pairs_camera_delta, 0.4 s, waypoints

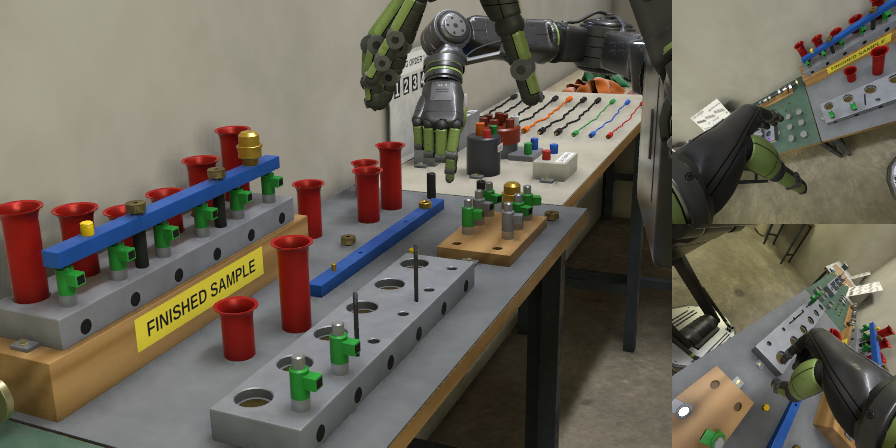R 178 -84 1412, 5 95 30, -20 30 -93, 16, tips 15 25 125, 15 68 125, 7 43 74, -10 40 66, -22 39 60. L 94 -106 719, 4 95 31, 97 3 -24, 96, tips 15 12 123, 21 -106 124, 4 -106 125, -13 -107 122, -28 -104 102. Base. Camera 519, -4 -95 -30

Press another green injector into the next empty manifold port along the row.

R: position x=+39 y=-12 z=+95 rotation rx=+0.3 ry=-0.4 rz=-0.4 grip=+1 thumb thumb_x=+0 thumb_y=+0 thumb_z=+0 index index_x=+0 index_y=+0 index_z=+0 middle middle_x=+0 middle_y=+0 middle_z=-1 ring ring_x=+0 ring_y=+1 ring_z=-1 little little_x=+0 little_y=+1 little_z=-1 | L: position x=+0 y=+0 z=+0 rotation rx=+0.0 ry=+0.0 rz=+0.0 | base forward=+0 left=+0 turn_left=+0.0
